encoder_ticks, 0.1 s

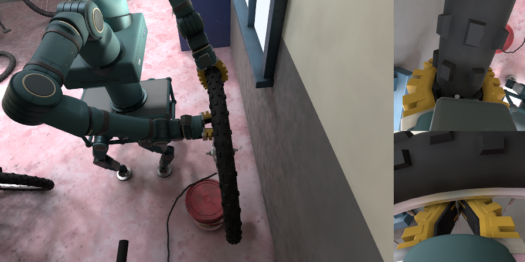R joints 96 63 46 117 -75 -52 -9, 477 -475 803, 100 2 5, 3 -97 -23, 0. L joints -54 64 -10 96 -31 4 -8, 468 -301 816, 33 -42 -84, -94 -14 -31, 36. Torso joints 19. Camera 432 -958 1388, -5 62 -78, 99 -4 -9
3135,2761,2570,3376,1195,1457,1946,0,1431,2772,1934,3137,1691,2097,1960,36,19

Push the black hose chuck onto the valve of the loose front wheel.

3096,2783,2578,3367,1241,1452,1897,0,1461,2769,1931,3127,1671,2096,1935,27,20
